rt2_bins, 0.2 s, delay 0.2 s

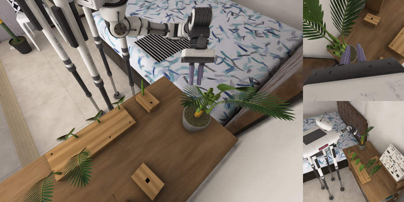R 697 -115 334, 35 -60 -72, -86 -51 1, 19. Base. Camera 719 -505 754, -25 46 -85, 86 50 2

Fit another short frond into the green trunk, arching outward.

0 94 111 120 144 140 144 211 128 128 128
